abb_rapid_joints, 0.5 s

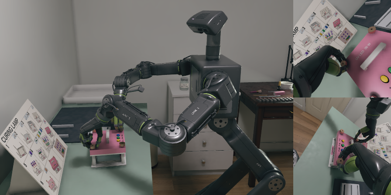R joints 81 28 -85 98 86 -55 -8, 456 27 105, 0 0 -100, 23 97 0, 16, tips 14 30 124, 24 62 125, 7 61 124, -10 40 61, -21 40 55. L joints 61 45 -57 99 52 -73 33, 563 200 106, -1 1 -100, -97 24 1, 17, tips 17 -31 124, 24 -62 125, 6 -63 124, -10 -41 61, -21 -39 55. Torso joints 385. Base. Camera 358 1273 661, -2 -95 -31, -100 3 -2
T_ROB_R: MoveAbsJ [80.7,27.5,-85.4,98.3,86.4,-54.7,-7.6], vmax, fine, tool0;
T_ROB_R: g_MoveTo 16.5;
T_ROB_R: Set_thumb [13.8,30.3,123.6];
T_ROB_R: Set_index [23.7,62.2,124.5];
T_ROB_R: Set_middle [6.5,61.3,124.2];
T_ROB_R: Set_ring [-9.9,40.4,60.5];
T_ROB_R: Set_little [-21.0,40.5,54.6];
T_ROB_L: MoveAbsJ [61.2,44.8,-57.1,99.2,51.6,-73.2,33.0], vmax, fine, tool0;
T_ROB_L: g_MoveTo 16.6;
T_ROB_L: Set_thumb [17.4,-31.0,123.9];
T_ROB_L: Set_index [23.6,-62.3,124.7];
T_ROB_L: Set_middle [6.2,-62.9,124.3];
T_ROB_L: Set_ring [-9.5,-40.5,61.0];
T_ROB_L: Set_little [-20.8,-39.1,54.6];
Set_torso [385.0];
Set_base [0.0,0.0,0.0];

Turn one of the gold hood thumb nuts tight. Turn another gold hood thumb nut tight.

T_ROB_R: MoveAbsJ [79.9,23.4,-86.5,111.3,48.2,-74.6,63.6], vmax, fine, tool0;
T_ROB_R: g_MoveTo 2.0;
T_ROB_R: Set_thumb [16.8,44.6,119.2];
T_ROB_R: Set_index [22.4,55.8,122.6];
T_ROB_R: Set_middle [6.1,55.0,121.4];
T_ROB_R: Set_ring [-9.8,41.5,56.8];
T_ROB_R: Set_little [-21.3,41.5,51.0];
T_ROB_L: MoveAbsJ [65.1,42.7,-56.0,79.2,89.5,-71.2,-35.2], vmax, fine, tool0;
T_ROB_L: g_MoveTo 2.0;
T_ROB_L: Set_thumb [15.5,-46.1,118.9];
T_ROB_L: Set_index [22.7,-56.4,122.9];
T_ROB_L: Set_middle [6.1,-57.3,122.3];
T_ROB_L: Set_ring [-10.5,-41.5,56.6];
T_ROB_L: Set_little [-20.8,-39.6,52.2];
